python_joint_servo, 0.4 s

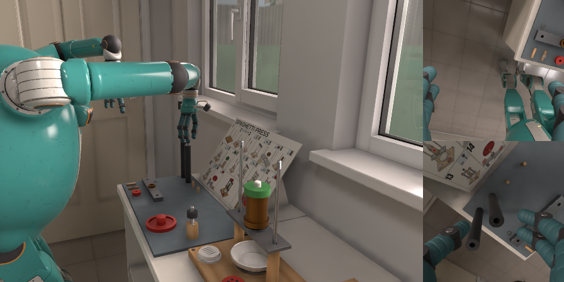R joints 99 23 -76 57 -88 91 21, 550 -5 191, -4 -3 -100, -84 -55 5, 55, tips 0 -37 146, 12 36 147, -12 36 147. L joints 86 80 -55 127 -75 95 -22, 358 234 288, 0 0 -100, 0 -100 0, 126, tips 0 75 145, 12 -74 147, -12 -74 147. Torso joints 473. Base. Camera -101 -1084 521, 55 79 -27, 82 -57 1
right.servo_j([1.736, 0.402, -1.319, 0.997, -1.535, 1.581, 0.367])
right.gripper.move(0.055)
right.move_thumb(0.000, -0.037, 0.146)
right.move_index(0.012, 0.036, 0.147)
right.move_middle(-0.012, 0.036, 0.147)
left.servo_j([1.500, 1.395, -0.967, 2.211, -1.316, 1.665, -0.378])
left.gripper.move(0.126)
left.move_thumb(0.000, 0.075, 0.145)
left.move_index(0.012, -0.074, 0.147)
left.move_middle(-0.012, -0.074, 0.147)
torso.move(0.473)
base.move(0.000, 0.000, 0.000)

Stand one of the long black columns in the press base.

right.servo_j([1.667, 0.375, -1.353, 1.004, -1.575, 1.508, 0.391])
right.gripper.move(0.032)
right.move_thumb(0.000, -0.024, 0.144)
right.move_index(0.012, 0.025, 0.146)
right.move_middle(-0.012, 0.024, 0.146)
